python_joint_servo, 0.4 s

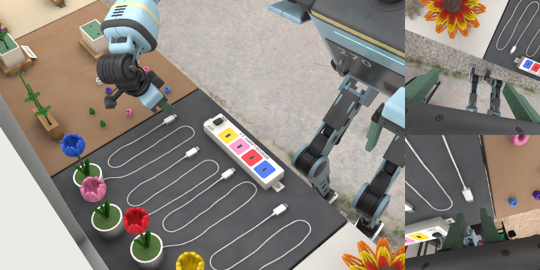R joints 141 53 -122 86 -60 95 40, 474 -365 844, -46 10 -88, -22 -97 1, 27. L joints 160 44 -94 102 -59 106 -119, 449 218 1101, 0 0 -100, 0 -100 0, 110. Torso joints 321. Base. Camera 945 307 1718, -41 -47 -78, -69 72 -7
right.servo_j([2.456, 0.919, -2.127, 1.500, -1.044, 1.666, 0.693])
right.gripper.move(0.027)
left.servo_j([2.791, 0.768, -1.634, 1.776, -1.023, 1.847, -2.071])
left.gripper.move(0.110)
torso.move(0.321)
base.move(0.000, 0.000, 0.000)

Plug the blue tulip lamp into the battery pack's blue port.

right.servo_j([2.439, 0.910, -2.126, 1.491, -1.051, 1.657, 0.680])
